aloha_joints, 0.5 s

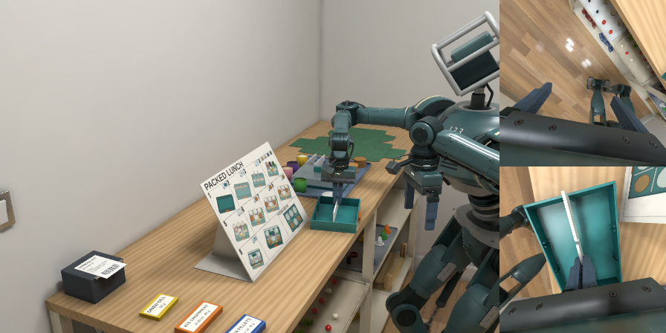R joints 89 40 -93 113 -93 87 4, 409 -135 63, 1 -1 -100, 93 -36 1, 3. L joints 113 77 -88 122 -72 108 -132, 337 328 220, 0 0 -100, 0 -100 0, 110. Torso joints 381. Base. Camera 841 1389 751, -8 -94 -34, -99 10 -3
[1.966, 1.344, -1.528, 2.130, -1.256, 1.876, -2.304, 1.00, 1.551, 0.697, -1.629, 1.970, -1.626, 1.521, 0.076, 0.03, 0.381, 0.000, 0.000, 0.000]

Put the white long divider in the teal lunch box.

[1.966, 1.344, -1.528, 2.130, -1.256, 1.877, -2.304, 1.00, 1.542, 0.706, -1.631, 1.973, -1.637, 1.508, 0.072, 0.00, 0.381, 0.000, 0.000, 0.000]
